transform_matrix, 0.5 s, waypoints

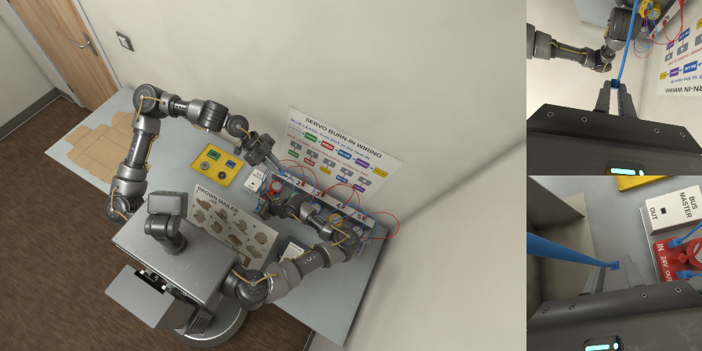R 439 -77 109, 1 58 -82, 100 -2 0, 34. L 439 -136 550, 0 -82 -57, 100 0 0, 14. Base. Camera -38 -296 1404, 44 20 -88, 51 -86 6
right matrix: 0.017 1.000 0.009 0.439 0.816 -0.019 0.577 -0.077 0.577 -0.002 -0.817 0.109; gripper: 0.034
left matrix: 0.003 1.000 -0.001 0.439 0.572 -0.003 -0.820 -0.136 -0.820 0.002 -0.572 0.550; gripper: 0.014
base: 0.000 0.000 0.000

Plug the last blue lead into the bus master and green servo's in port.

right matrix: 0.013 1.000 0.015 0.440 0.819 -0.019 0.573 -0.083 0.573 0.005 -0.819 0.110
left matrix: 0.003 1.000 -0.002 0.439 0.573 -0.003 -0.820 -0.136 -0.820 0.002 -0.573 0.550; gripper: 0.000
